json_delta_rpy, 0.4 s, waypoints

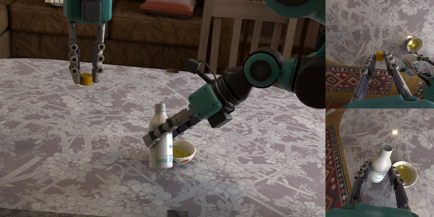R 649 64 85, 62 31 -72, 9 -94 -33, 45. L 795 138 197, 0 0 -100, -49 -87 0, 26. Camera 137 710 538, 56 -71 -43, -75 -65 9

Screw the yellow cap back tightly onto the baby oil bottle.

{"right": {"position": {"x": 69.3, "y": 47.3, "z": -1.5}, "rotation": {"roll": -12.5, "pitch": -16.1, "yaw": 1.8}, "grip": 0.34}, "left": {"position": {"x": 0.0, "y": 0.2, "z": -0.1}, "grip": 0.14}}
